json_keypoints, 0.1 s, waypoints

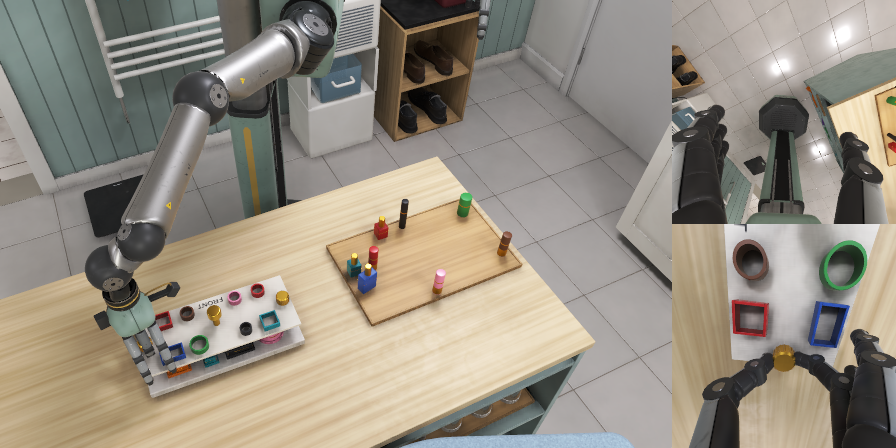R -171 -846 83, 1 0 -100, 63 -77 1, 17, tips 0 -19 144, 23 81 144, 0 17 146, -23 79 144. L 484 28 315, 0 0 -100, 0 -100 0, 126, tips 0 76 145, 23 -74 147, 0 -74 147, -23 -74 147. Base. Camera 256 -1425 1122, -6 66 -75, 100 10 0
{"right": {"points": [-172.0, -846.2, 203.0, -182.6, -831.6, 82.9, -158.9, -860.5, 83.1], "thumb": [0.0, -18.5, 144.1], "index": [23.0, 80.5, 144.3], "middle": [0.0, 16.6, 145.7], "ring": [-23.0, 79.5, 144.5]}, "left": {"points": [484.1, 28.1, 435.5, 483.8, -44.7, 315.3, 483.8, 101.4, 315.6], "thumb": [0.0, 75.7, 144.9], "index": [23.0, -74.1, 146.5], "middle": [0.0, -74.1, 146.5], "ring": [-23.0, -74.1, 146.5]}, "base": [0.0, 0.0, 0.000]}

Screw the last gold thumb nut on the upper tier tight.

{"right": {"points": [-171.9, -846.9, 204.0, -175.7, -835.4, 84.0, -165.8, -856.6, 84.0], "thumb": [0.0, 11.3, 128.2], "index": [23.0, 78.5, 144.3], "middle": [0.0, -26.2, 117.8], "ring": [-23.0, 77.7, 145.3]}, "left": {"points": [483.8, 28.9, 435.4, 483.7, -44.0, 315.3, 483.7, 102.1, 315.5]}, "base": [0.1, 0.1, 0.000]}
